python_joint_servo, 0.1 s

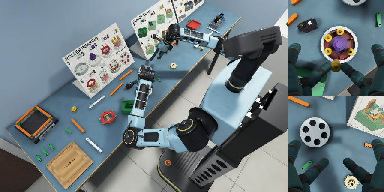R joints 47 44 -43 99 -126 84 -72, 571 -216 129, 38 14 -91, 34 -94 0, 112, tips 19 -66 131, 19 66 131, -19 21 131, -19 -21 131. L joints 44 26 -55 111 43 -90 114, 480 28 108, 32 -24 -91, -62 -79 -1, 112, tips 19 66 131, 19 -66 131, -19 -15 130, -19 15 130. Torso joints 698. Base. Camera 40 538 1030, 35 -41 -84, -76 -65 0
right.servo_j([0.823, 0.765, -0.757, 1.736, -2.195, 1.464, -1.252])
right.gripper.move(0.112)
right.move_thumb(0.019, -0.066, 0.131)
right.move_index(0.019, 0.066, 0.131)
right.move_middle(-0.019, 0.021, 0.131)
right.move_ring(-0.019, -0.021, 0.131)
left.servo_j([0.773, 0.449, -0.953, 1.929, 0.746, -1.570, 1.992])
left.gripper.move(0.112)
left.move_thumb(0.019, 0.066, 0.131)
left.move_index(0.019, -0.066, 0.131)
left.move_middle(-0.019, -0.015, 0.130)
left.move_ring(-0.019, 0.015, 0.130)
torso.move(0.698)
base.move(0.000, 0.000, 0.000)

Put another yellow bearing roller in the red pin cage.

right.move_middle(-0.019, 0.022, 0.130)
right.move_ring(-0.019, -0.021, 0.130)
left.servo_j([0.754, 0.429, -0.979, 1.893, 0.720, -1.521, 1.975])
left.move_index(0.019, -0.065, 0.131)
left.move_middle(-0.019, -0.001, 0.124)
left.move_ring(-0.019, 0.001, 0.124)
